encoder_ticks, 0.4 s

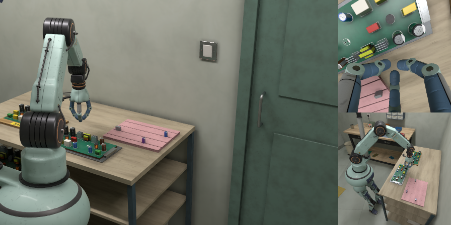R joints -27 35 94 -2 46 -6, 469 254 101, -1 2 -100, 82 57 0, 13, tips 0 -16 145, 12 7 144, -11 7 144. Torso joints 307. Base. Camera -924 -955 918, 81 43 -40, 47 -88 1
1735,2452,3114,2029,2573,1975,13,0,-16,145,12,7,144,-11,7,144,307,0,0,2048

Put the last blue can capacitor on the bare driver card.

1851,2456,3093,2035,2588,1781,22,0,-19,146,16,10,146,-17,10,146,307,0,0,2048
